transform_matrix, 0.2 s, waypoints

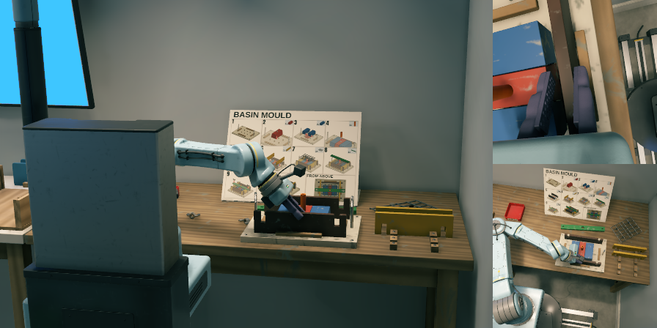R 364 -294 76, 0 -68 -73, -100 1 -1, 21. Base. Camera -1351 -539 631, 95 21 -24, 21 -98 -2
matrix: -0.015 -1.000 0.005 0.364 -0.730 0.008 -0.683 -0.294 0.683 -0.014 -0.731 0.076; gripper: 0.021
base: 0.000 0.000 0.000

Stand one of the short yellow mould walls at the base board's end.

matrix: -0.015 -1.000 0.001 0.361 -0.726 0.010 -0.687 -0.295 0.687 -0.011 -0.726 0.115
